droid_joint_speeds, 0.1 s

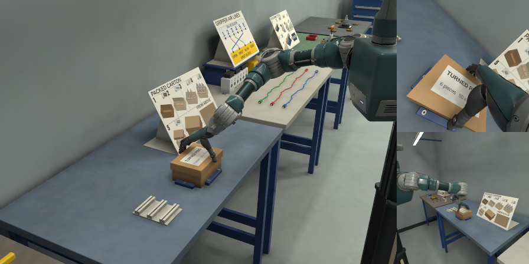R joints 67 44 -98 89 -149 65 -84, 600 -215 76, 1 -1 -100, 88 -47 1, 96, tips 16 -26 116, 21 121 115, 4 121 118, -12 120 114, -28 110 98. Torso joints 886. Base. Camera 635 1235 878, -2 -90 -43, -100 2 0

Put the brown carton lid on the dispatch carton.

[0.00, 0.00, 0.00, 0.01, 0.00, 0.01, 0.01, 0.00, -0.005, -0.036, -0.028, 0.000, 0.041, -0.027, 0.000, 0.044, -0.042, -0.001, 0.033, -0.032, 0.001, 0.046, -0.045, 0.000, 0.000, 0.000, 0.00]
